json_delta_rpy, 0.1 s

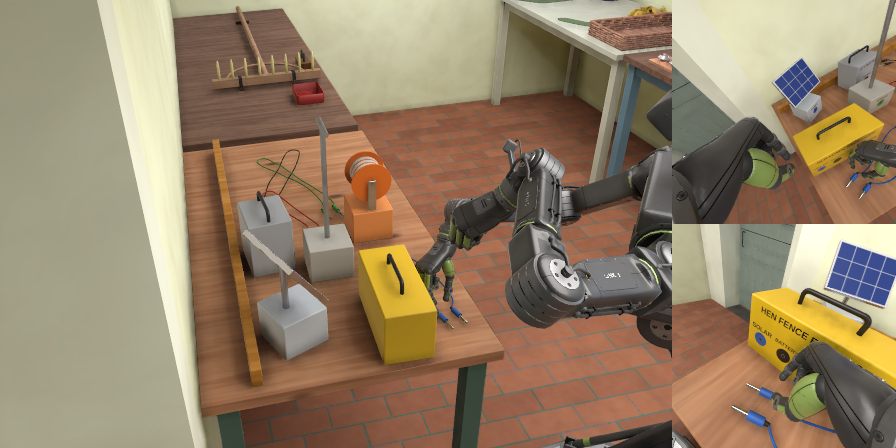R 489 69 875, -26 28 -92, 54 83 10, 10, tips 15 28 124, 16 63 125, 6 44 73, -10 40 65, -21 39 59. L 400 205 1148, 16 -22 -96, -82 -58 0, 0, tips 15 -37 125, 16 -58 126, 6 -44 74, -10 -40 66, -22 -39 59. Base. Camera 103 1300 1891, 40 -75 -53, -89 -46 -3

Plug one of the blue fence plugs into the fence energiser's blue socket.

{"right": {"grip": 0.15, "middle": {"middle_x": 0.0, "middle_y": -0.1, "middle_z": -1.0}}, "left": {"position": {"x": -0.4, "y": -0.5, "z": 0.2}}}
